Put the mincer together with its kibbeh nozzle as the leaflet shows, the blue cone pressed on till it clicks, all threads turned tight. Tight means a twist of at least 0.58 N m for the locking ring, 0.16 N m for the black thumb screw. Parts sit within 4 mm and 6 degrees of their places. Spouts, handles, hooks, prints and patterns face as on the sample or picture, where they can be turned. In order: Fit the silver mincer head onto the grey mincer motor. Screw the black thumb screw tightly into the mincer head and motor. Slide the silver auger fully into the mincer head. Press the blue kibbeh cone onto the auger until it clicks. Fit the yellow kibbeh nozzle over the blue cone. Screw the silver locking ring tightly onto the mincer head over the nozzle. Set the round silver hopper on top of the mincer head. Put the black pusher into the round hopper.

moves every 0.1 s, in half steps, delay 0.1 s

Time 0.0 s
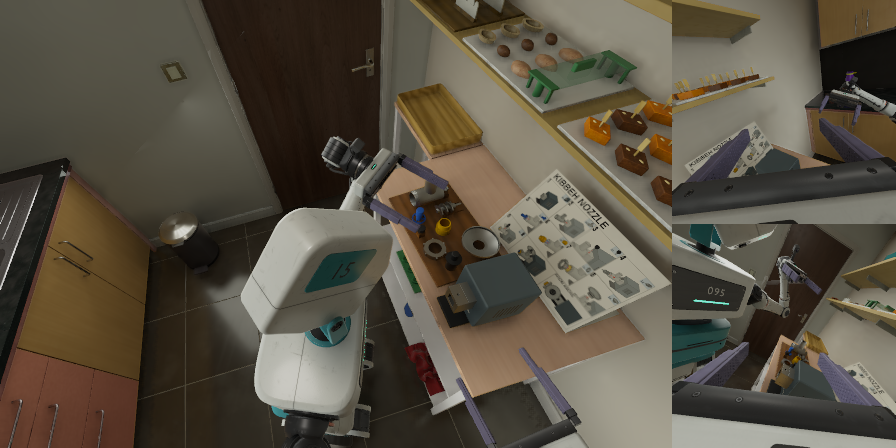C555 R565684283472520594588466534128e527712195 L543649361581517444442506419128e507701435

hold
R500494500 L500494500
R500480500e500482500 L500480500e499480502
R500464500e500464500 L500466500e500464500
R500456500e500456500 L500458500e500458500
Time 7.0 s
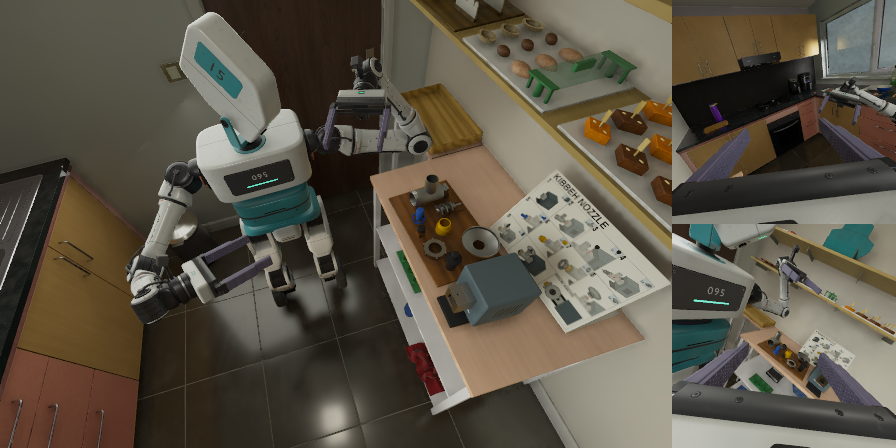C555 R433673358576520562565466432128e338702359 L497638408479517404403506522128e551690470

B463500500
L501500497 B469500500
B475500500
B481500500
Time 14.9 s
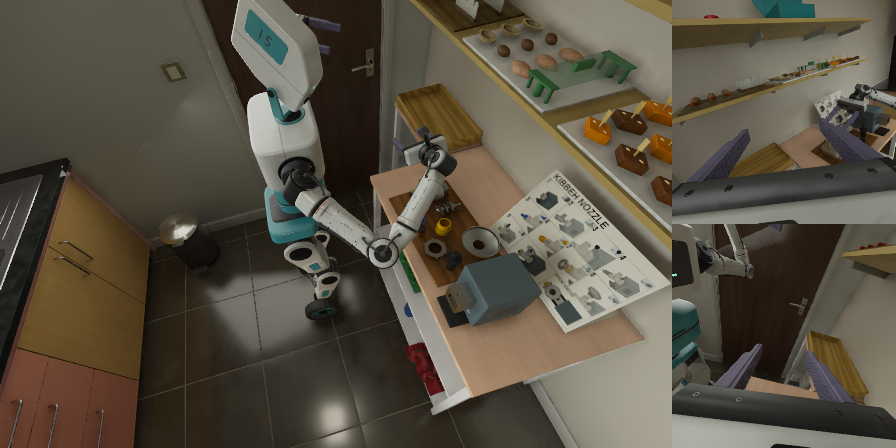C555 R545694471481541589596490525081e515701360 L486638543595517474473506404128e426690600

R528544480481530507500
R526544481481532507500
R526546481483532506500
R528546480483530506500
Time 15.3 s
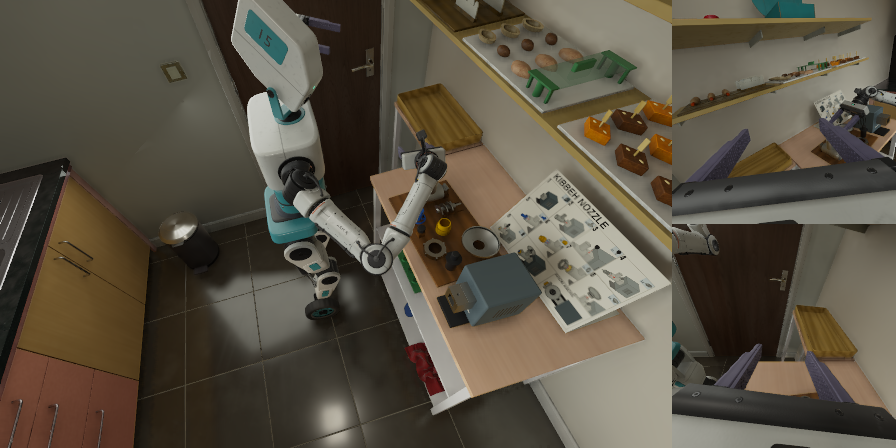C555 R551704466499553585600497503081e510698353 L486638543595517474473506404128e426690600

R527546479481530507500
R527544479481532507500
R525544480481532507500
R524546478481530507500
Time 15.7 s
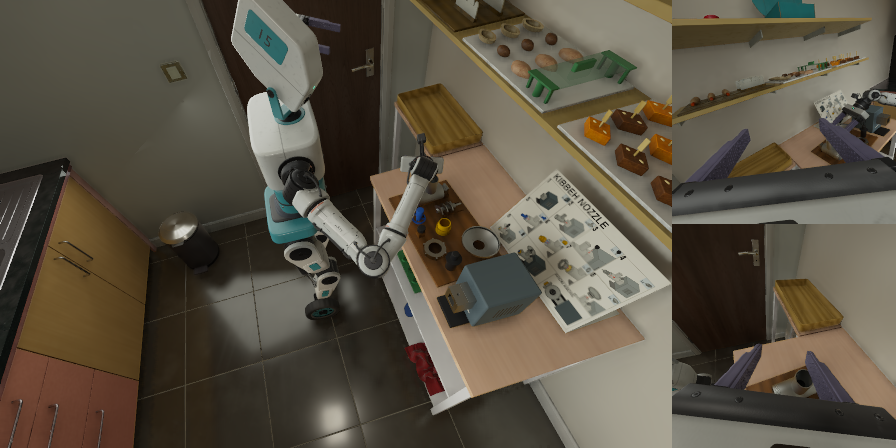C555 R556713462513563577598501482081e509696351 L486638543595517475473506404128e426690600

R526546477481530507500
R526546477481532507500
R524544478481532507500
R521540477483530506500
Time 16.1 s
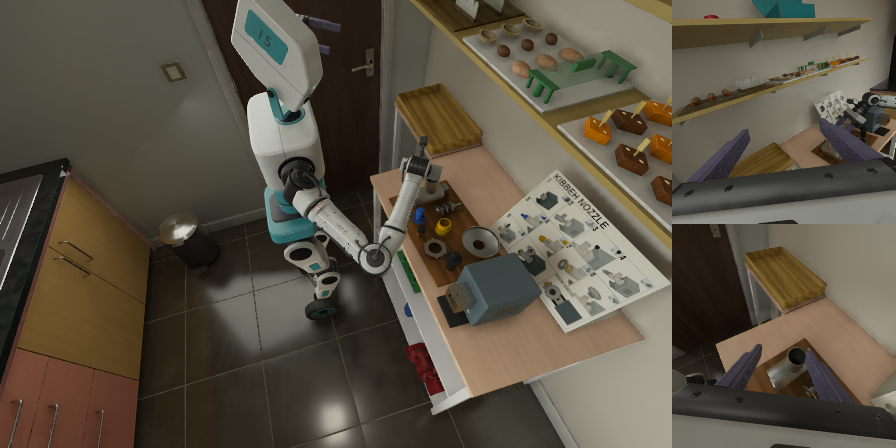C555 R563724457527575560590502456081e511695353 L486638543595517475473506404128e426690600

R521536480484526505500
R515528486489518505500
R508518490492512503500
R503510493495508503500
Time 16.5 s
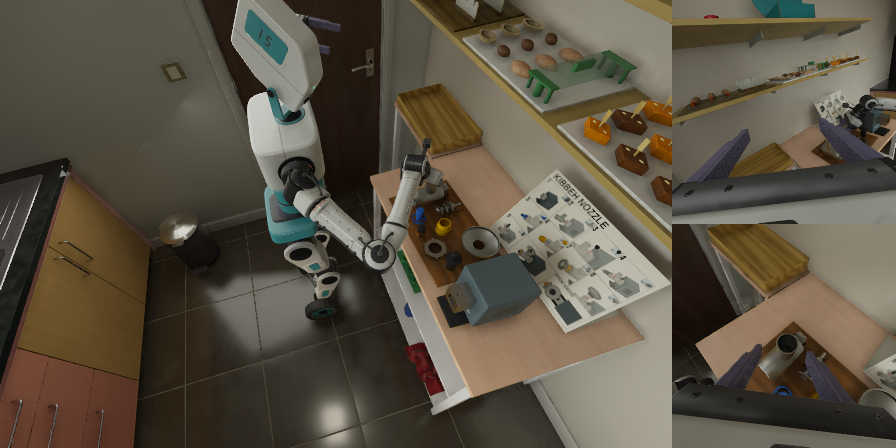C555 R566730454533581549583500444081e513695355 L486638543595517475473506404128e426690600

R502504499
hold
hold
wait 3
R506512506
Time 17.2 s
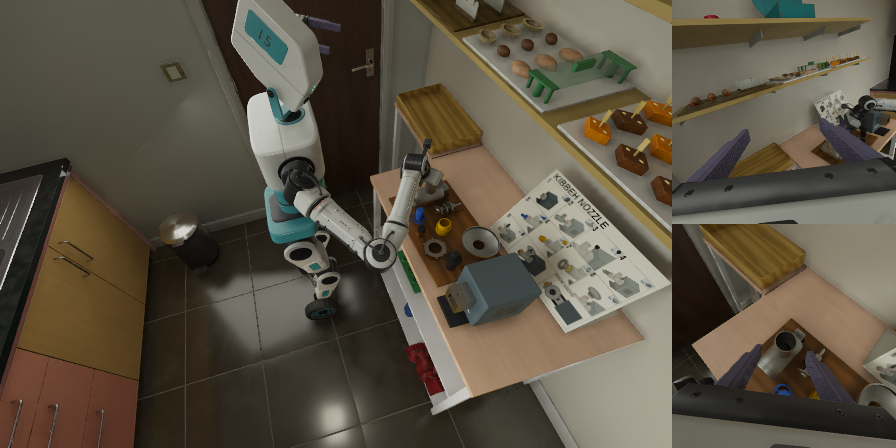C555 R566731453533582547582500442081e513695356 L486638543595517475473506404128e426690600

R511524514
R514532519
R515536521
R515536521
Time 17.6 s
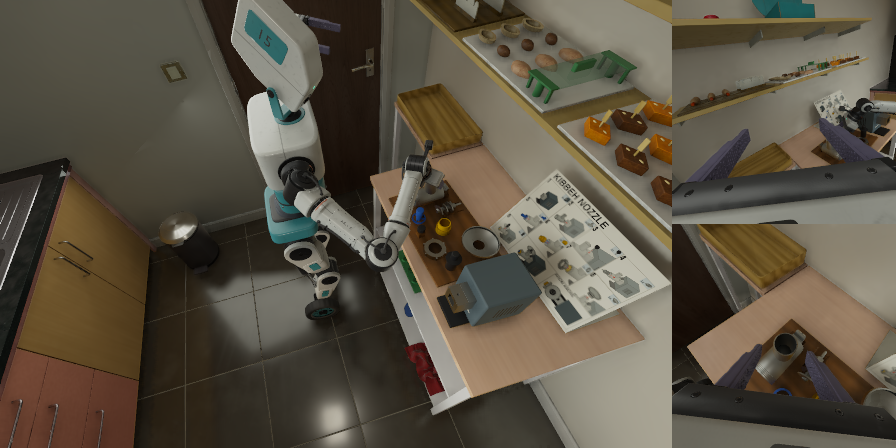C555 R568735456533582547582500442081e515698358 L486638543595517475473506404128e426690600

R515534521
R513530518
R507522512
R506512506499500498500
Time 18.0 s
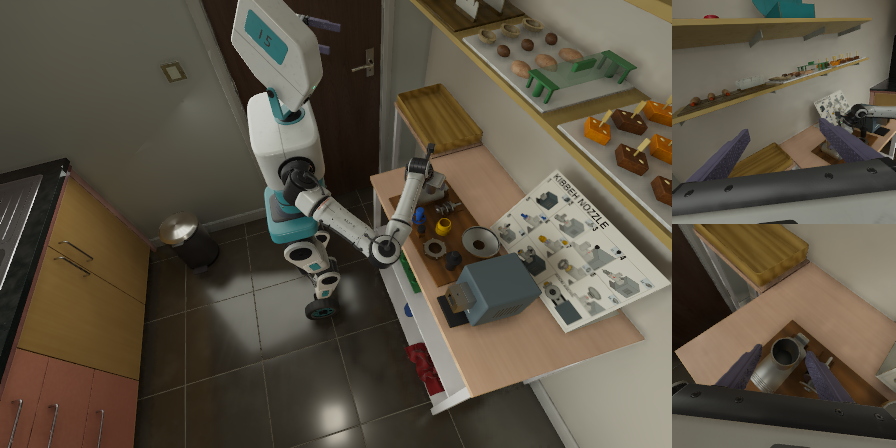C555 R571743460533582547582500442081e517701362 L486638543595517475473506404128e426690600

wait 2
R500498500500500500460
R500498500500500500460
R500500500500500500460
hold
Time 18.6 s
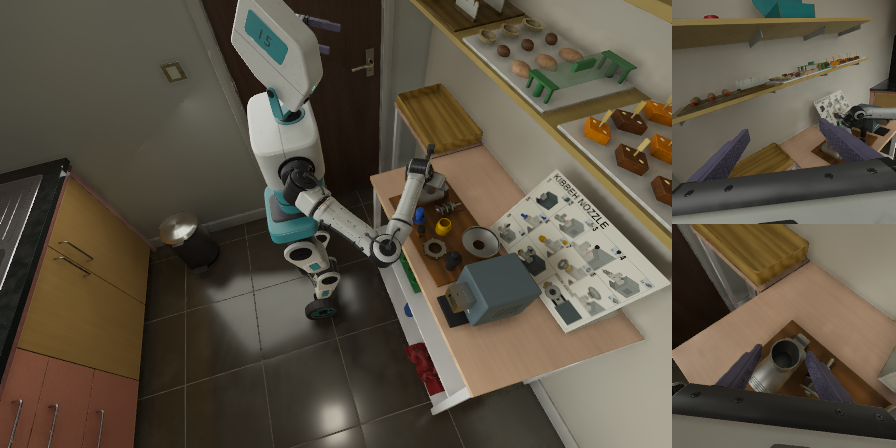C555 R572744461533582546582500442081e517702363 L486638543595517475473506404128e426690600

R500500500500500500460
R500500500500500500460
R500500500500500500490
R500500500500500500490
R500500500500500500490
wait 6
R500480500
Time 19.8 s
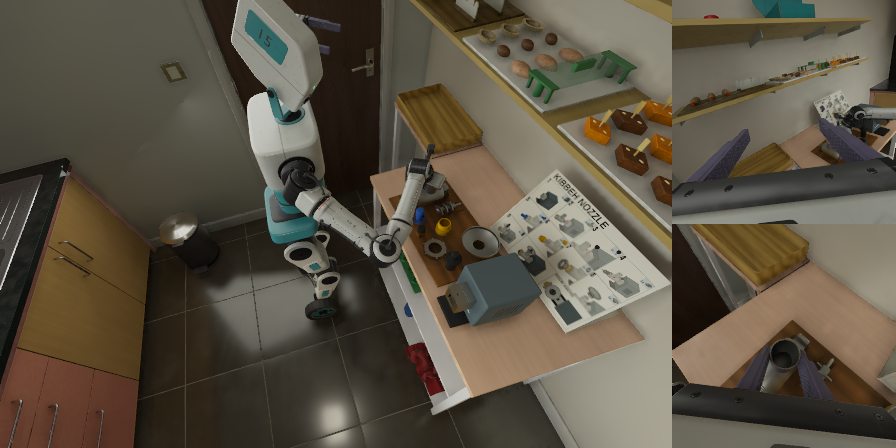C555 R572744461533582547582500442047e517702363 L486638543595517475473506404128e426690600

R499458498
R497438495
R489432486501500497500e500468486
R479434466500502496500e487464468
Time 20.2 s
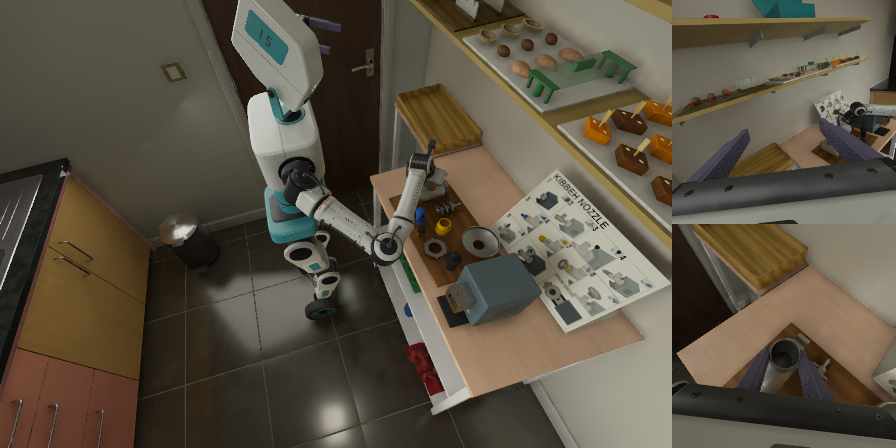C555 R571735460533582546582500442047e518697362 L486638543595517475473506404128e426690600

R468438449500502496500
R459446434499502494500
R453452423497502495500
R450462416497502495500
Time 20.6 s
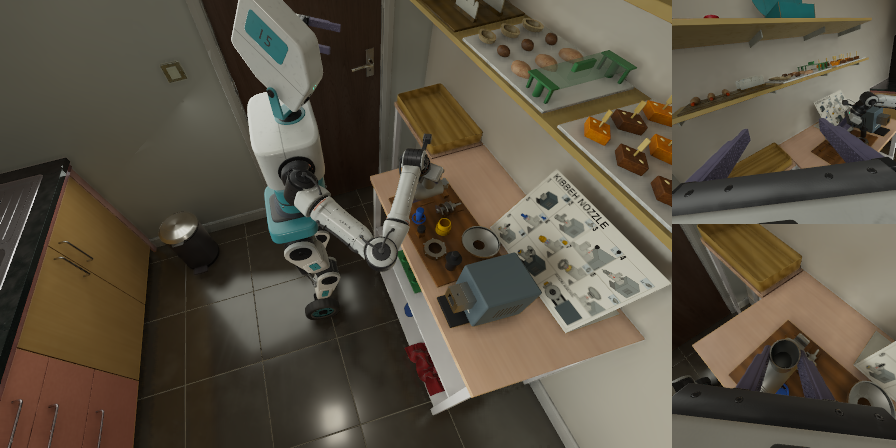C555 R565724450536582545581497441047e513692354 L486638543595517474473506404128e426690600

R454472411498504497500
R455482405497504499500
R459490403
R462496401498502501500
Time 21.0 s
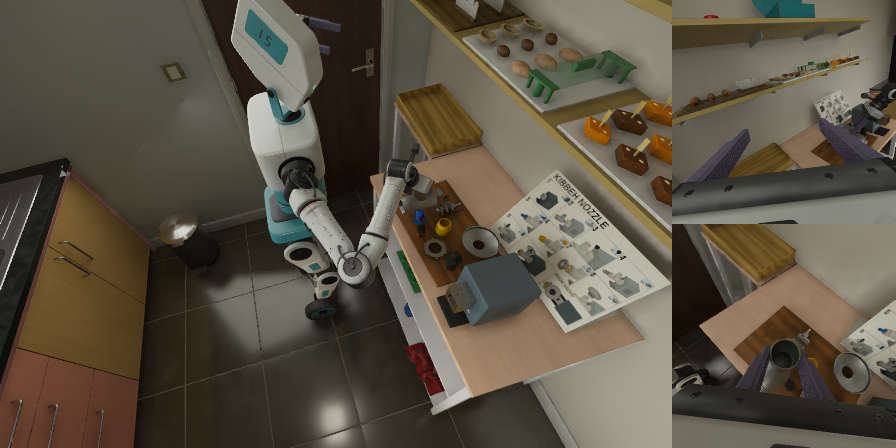C555 R555718431539582542579494439047e494683338 L486638543595517474473506404128e426690600

R466502399
R468506400498502501500e377438480
R470508399498504504500e386452491
R472510397e401464503
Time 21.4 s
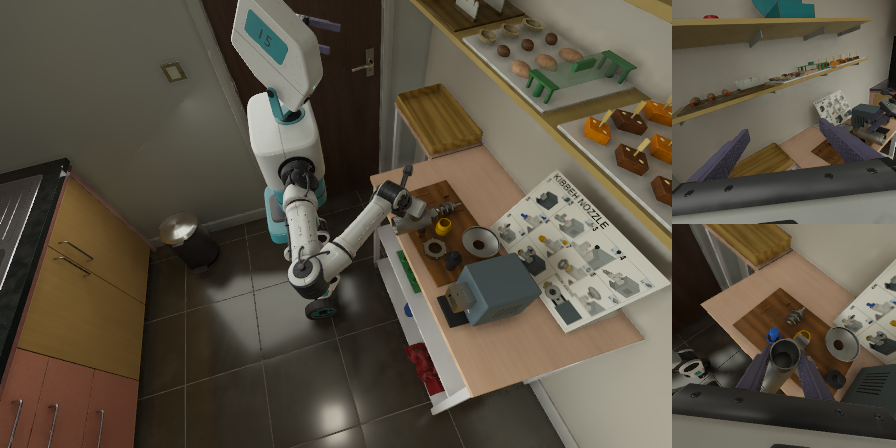C555 R547719409538582542579495439047e466670330 L486638543595517474473506404128e426690600

R475514398498502504500
R477514399
R479514398499502503500
R481514397499502503500
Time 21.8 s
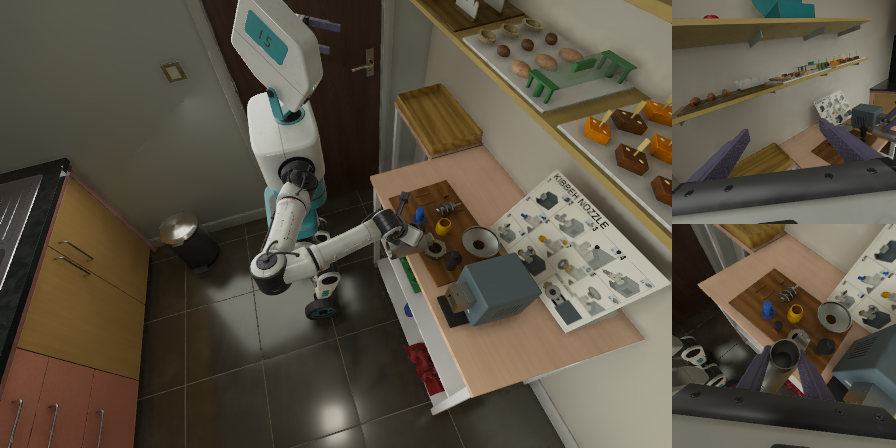C555 R542722387537584541578496437047e447663331 L486638543595517474473506404128e426690600

R483514397499502503500
R489512399501500502500
R492510397501500502500e490514499
R497504396503502501500e502518496
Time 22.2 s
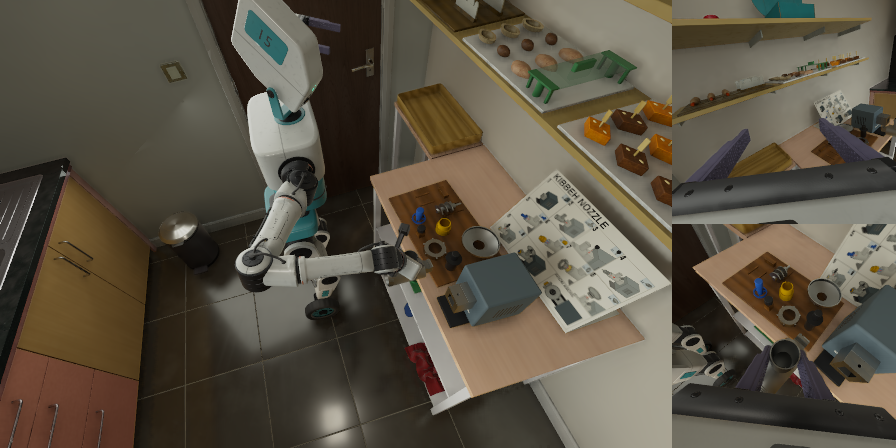C555 R538726361535584542577499437047e439664332 L486638543595517474473506404128e426690600

R503500399503502498500
R508498406502502496500
R511496418
R520496452502500499500
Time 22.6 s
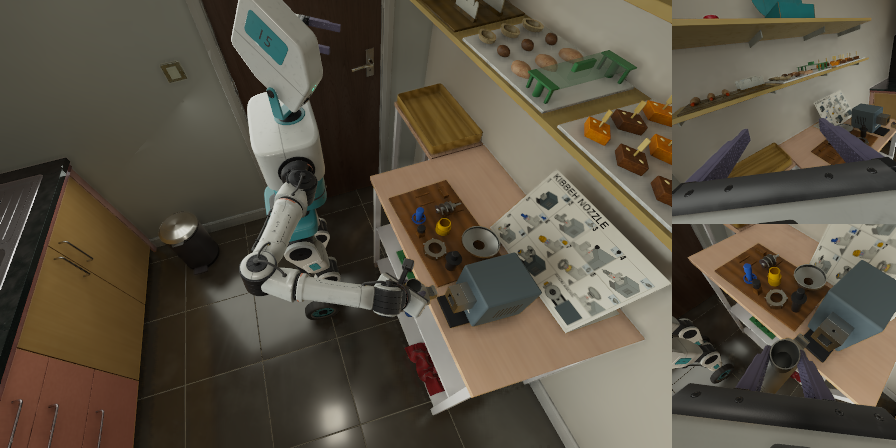C555 R538726342536582544577500436047e441667331 L486638543595517474473506404128e426690600

R527496486
R521496503
R510496505
hold
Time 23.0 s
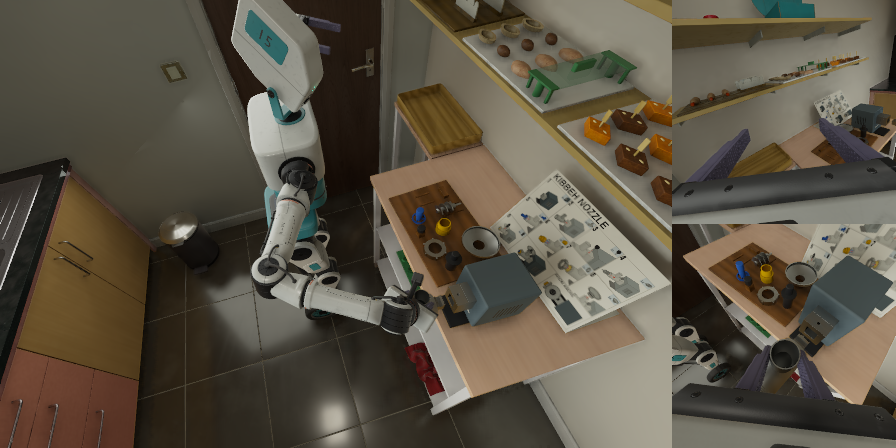C555 R543726336536582544577501436047e448668330 L486638543595517475473506404128e426690600

hold
R500496500
hold
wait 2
R513498502501500497500
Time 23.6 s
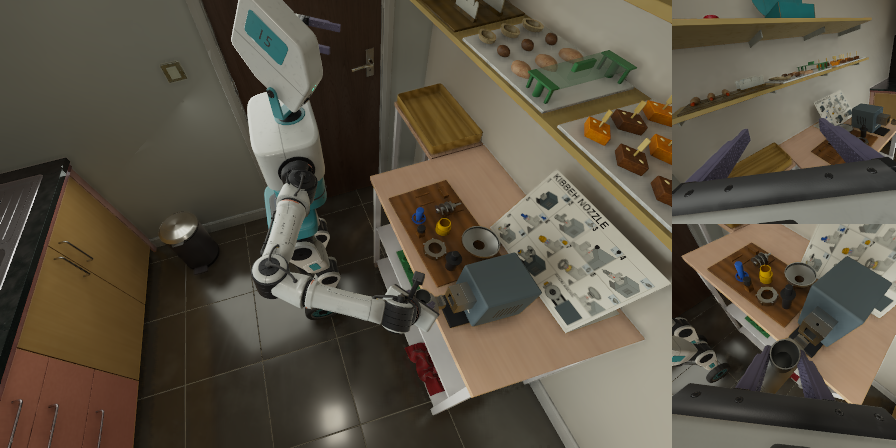C555 R543726336536582544577501436047e448668330 L486638543595517475473506404128e426690600

R525498503
R526498505
R519498505499500498500
R518496506
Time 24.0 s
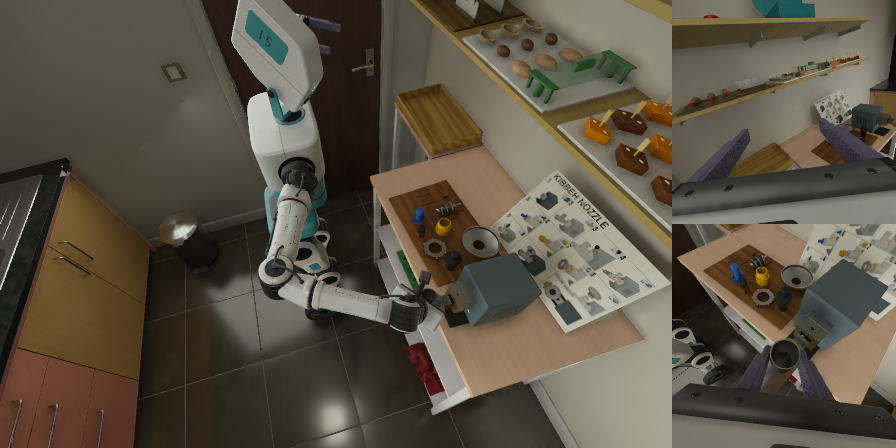C555 R548726337537582545577500436047e451669330 L486638543595517475473506404128e426690600

R519496505
R525496506
R526496508
R523496507
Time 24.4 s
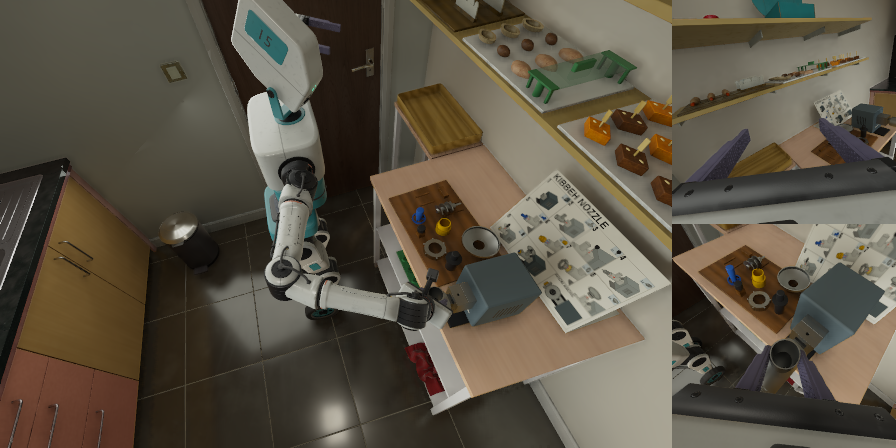C555 R553726338537582544577500436047e455669329 L486638543595517475473506404128e426690600

R522496505
R514496503
hold
hold
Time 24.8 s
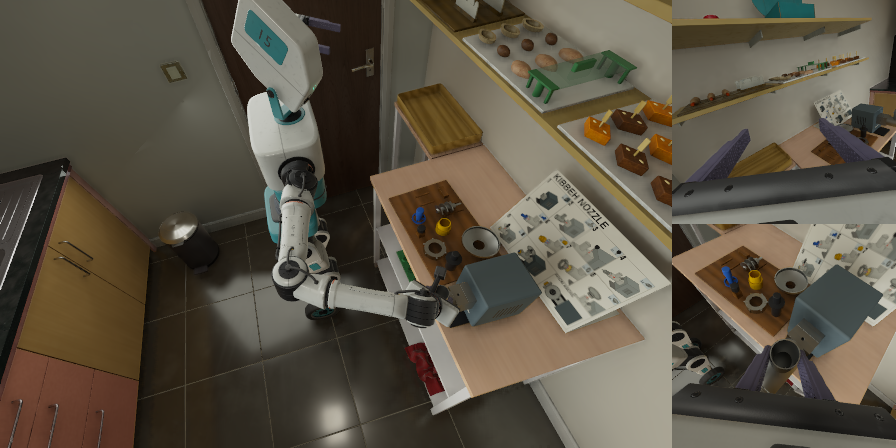C555 R556726339537582544577500436047e459670329 L486638543595517475473506404128e426690600

R503498501501500497519
hold
hold
R500502500500500500500
R498502501
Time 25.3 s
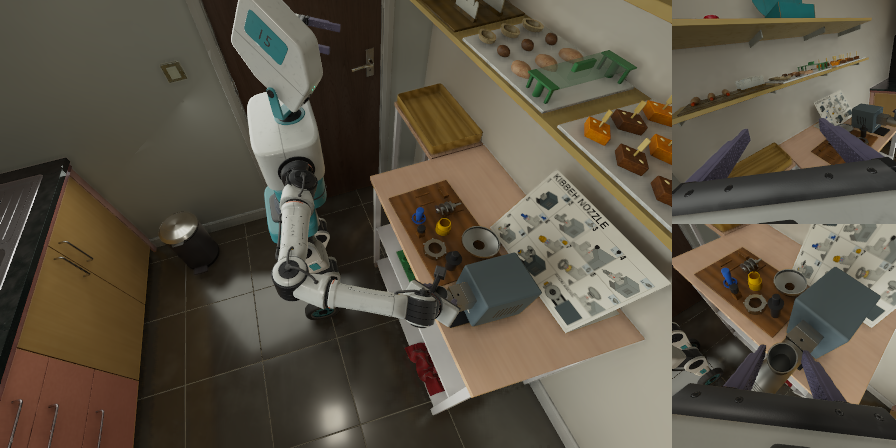C555 R557726339538581544577499436066e459670329 L486638543595517475473506404128e426690600

hold
hold
hold
R491484489
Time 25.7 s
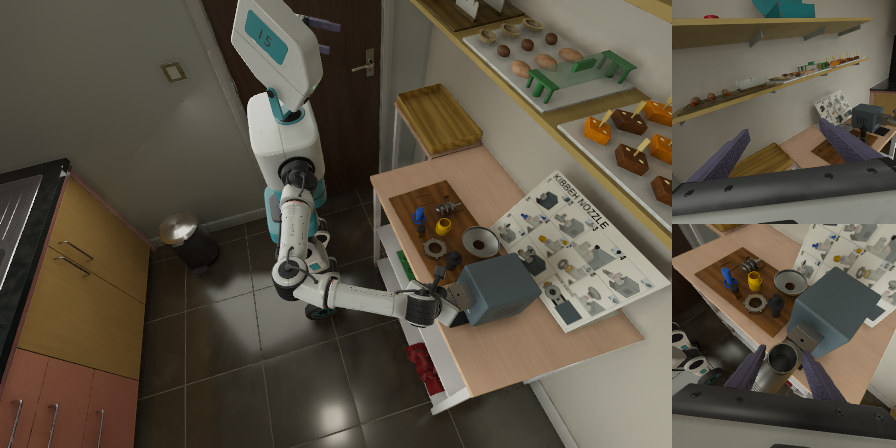C555 R557726339537581544577499436066e459670329 L486638543595517475473506404128e426690600

R483464480
R480450479498500501500
R480444491495496503500
R485444521486490504500e506504499
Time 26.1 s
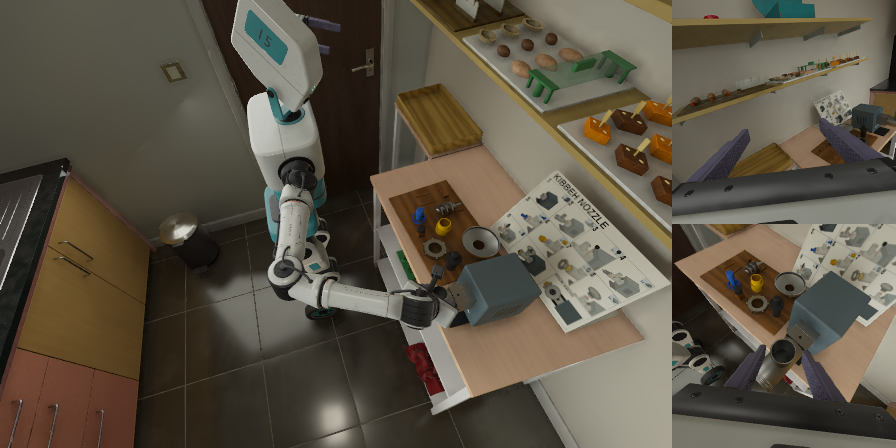C555 R553716335536583543578499437066e457669329 L486638543595517475473506404128e426690600

R493452554478484506500e516504499
R501482582476484508500
R504518594477486509489
R507540595482490509500
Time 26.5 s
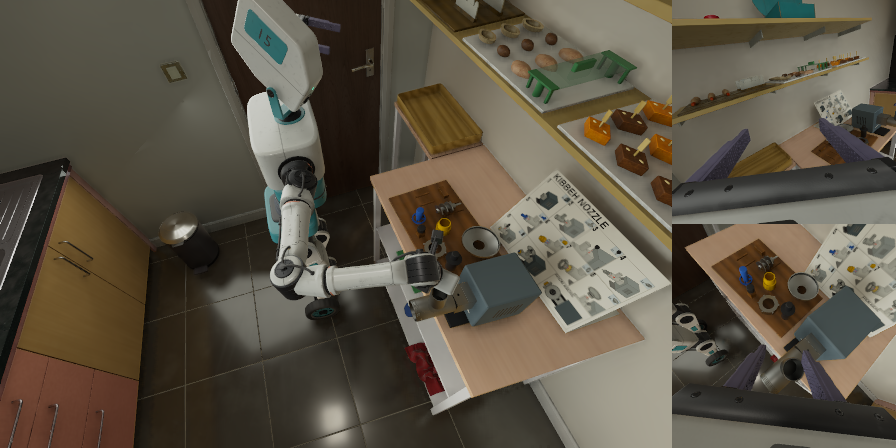C555 R552711348528590533584494445066e460669329 L486638543595517475473506404128e426690600

R507552592486492508500
R508558589488494507500
R507562587489494509500
R507562587489494509500
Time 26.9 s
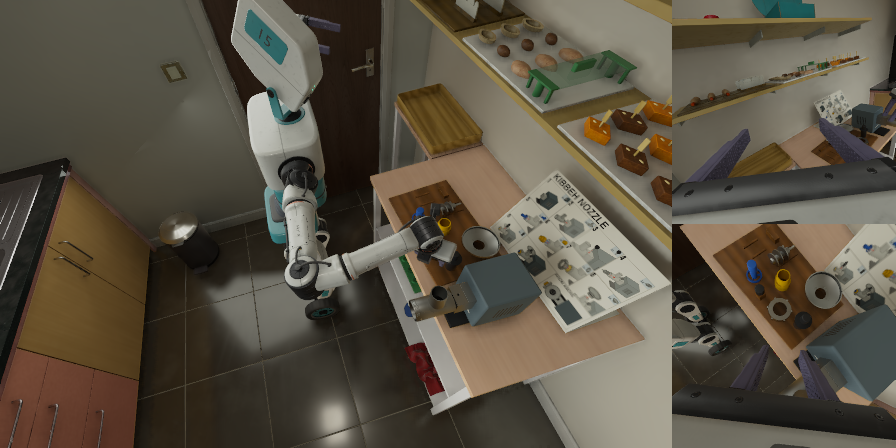C555 R554725371520595523587494452055e471672330 L486638543595517475473506404128e426690600

R508560585489494509500
R508558585488496507500
R507558587486496508500
R507552592487494510500
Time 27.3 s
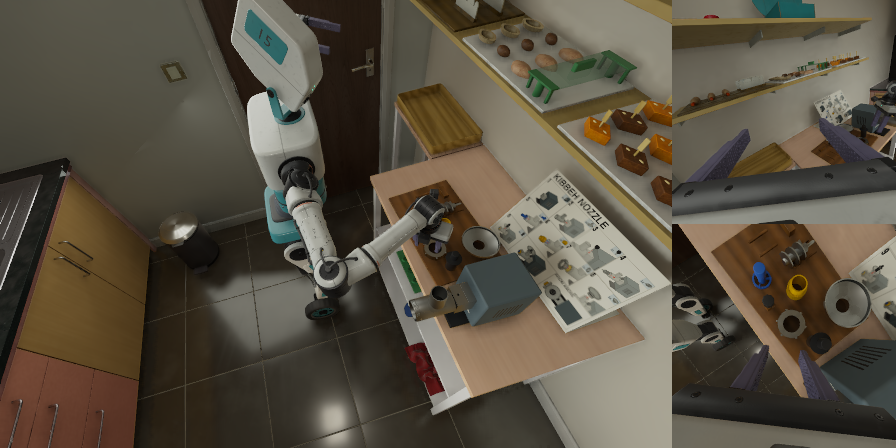C555 R555736387513598515589495455055e483679333 L486638543595517475473506404128e426690600

R509546594487492510500
R506536590486492511500e592540565
R504526582486492511500
R503514562488494507500
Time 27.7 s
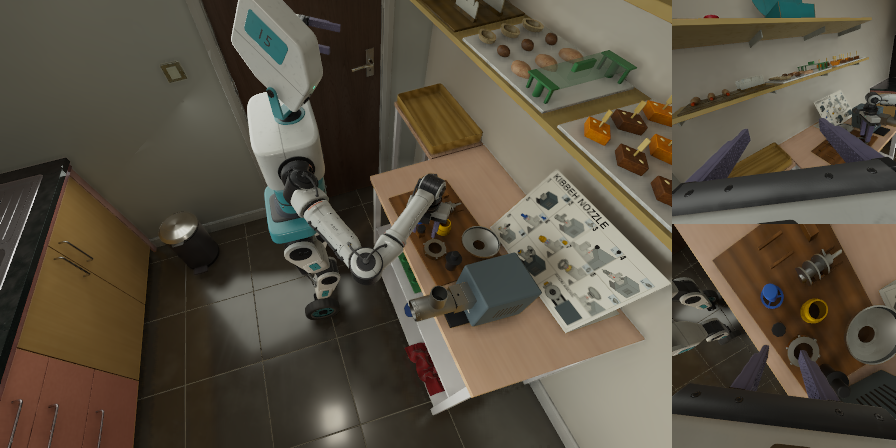C555 R557746410503600504592499461055e508691349 L486638543595517475473506404128e426690600

R501508539491496505500
R501502521
R501500509
R499500503500500500500
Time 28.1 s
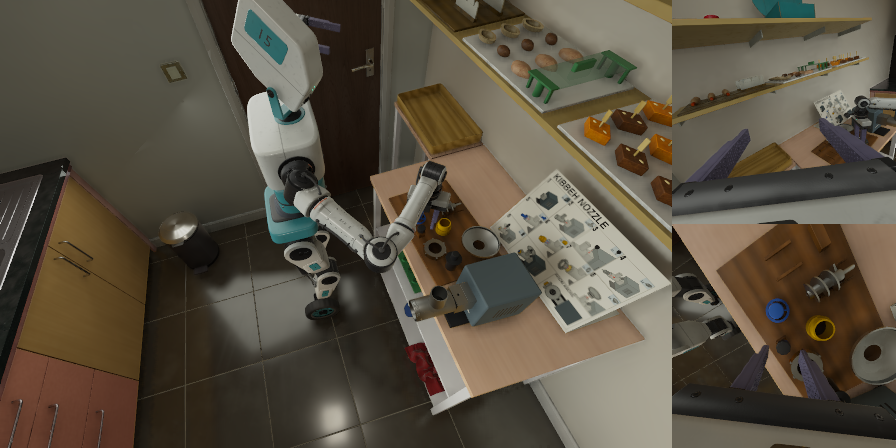C555 R557747415501600500593499463055e514693355 L486638543595517475473506404128e426690600

hold
hold
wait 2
R500514500
R500526500
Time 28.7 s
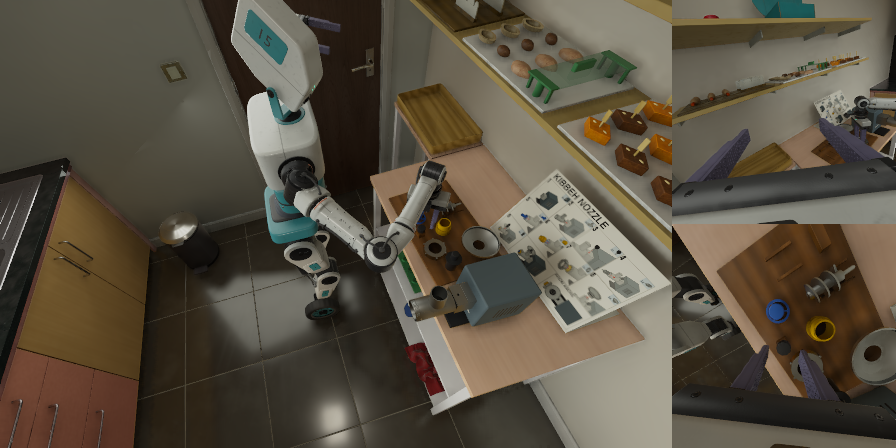C555 R557747416501600500593499463055e514693355 L486638543595517475473506404128e426690600

R502534499
R502536499501498502500
R501532502
R501524502500500500500
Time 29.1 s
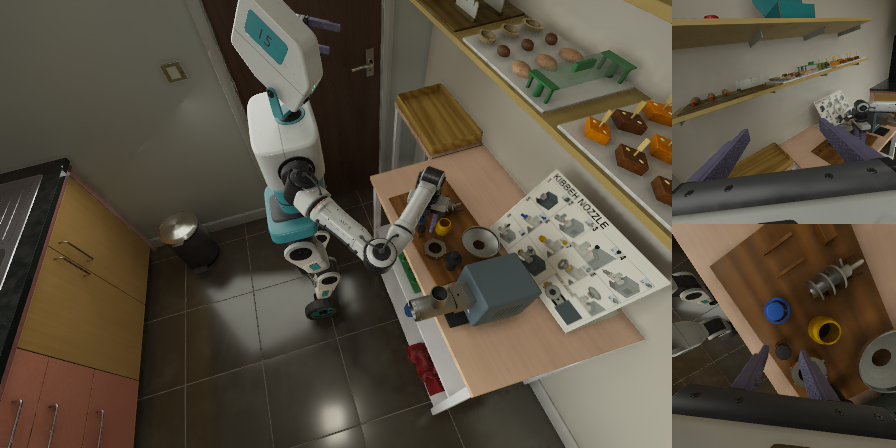C555 R557755415500600500593500463055e513695355 L486638543595517475473506404128e426690600

R498514501
hold
hold
R500498500500500500460
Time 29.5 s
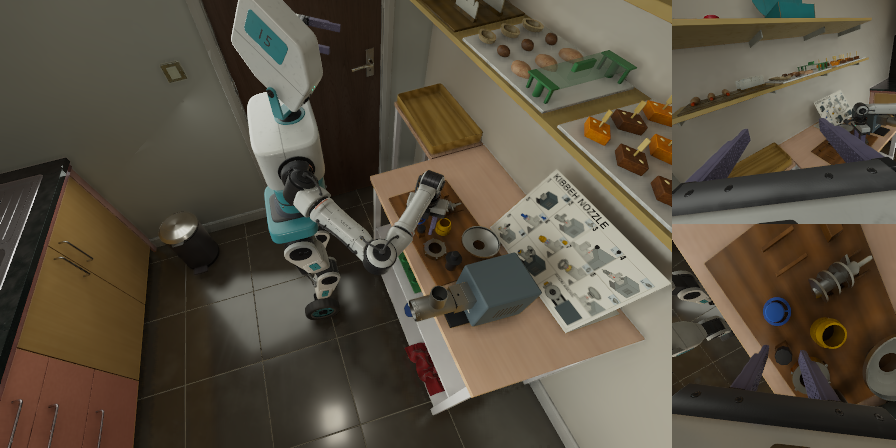C555 R557757416500600500593500463055e513696355 L486638543595517475473506404128e426690600

R500498500500500500460
R500500500500500500460
hold
R500500500500500500460
R500500500500500500468
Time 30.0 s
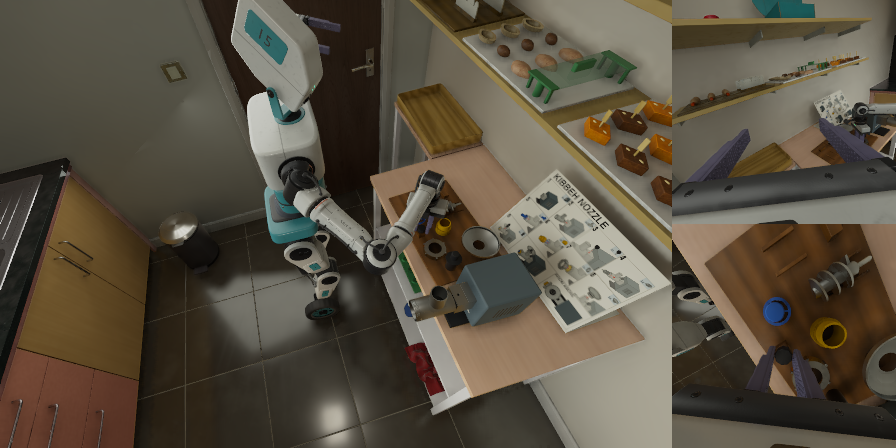C555 R557757416500600500593500463028e513696355 L486638543595517475473506404128e426690600

hold
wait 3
R500480500
R501458497
R503444493
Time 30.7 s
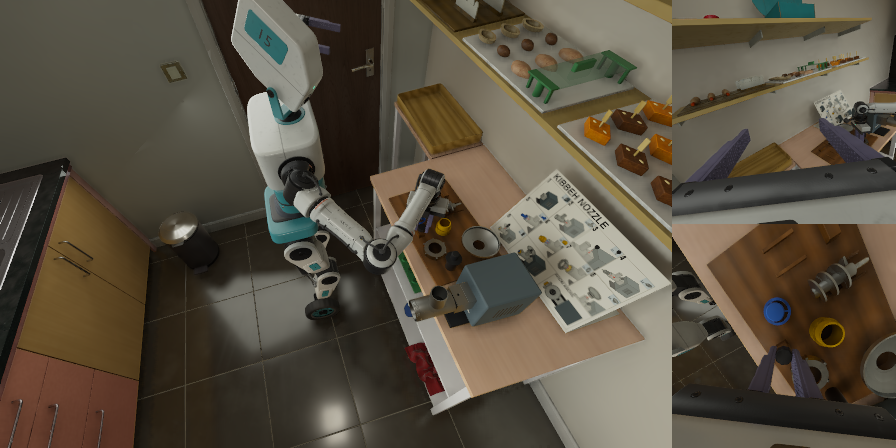C555 R557754416500600500593500463028e513696355 L486638543595517475473506404128e426690600

R505440485498502501500
R509438466498504504500
R514438447496506505500
R518440430494508506500e493462485
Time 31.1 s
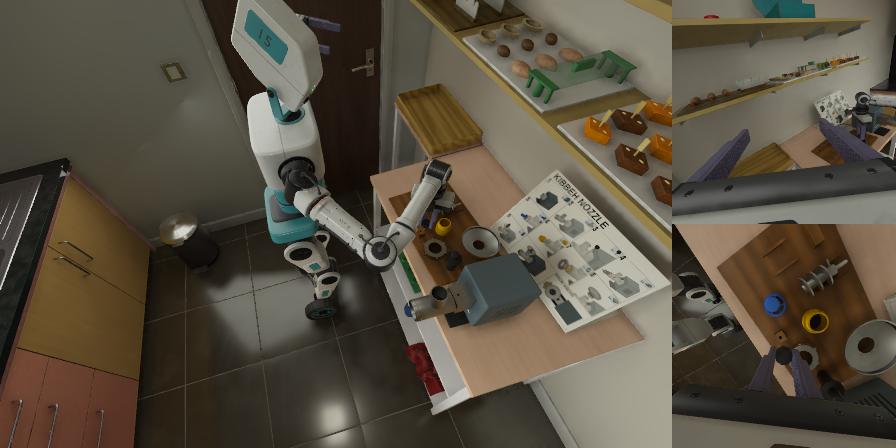C555 R559739408498600499592501461028e513690354 L486638543595517475473506404128e426690600

R522444421493510507500e493456485
R523446415494510506500e485454479
R521448412498508504500e483462480
R519450408500508500500
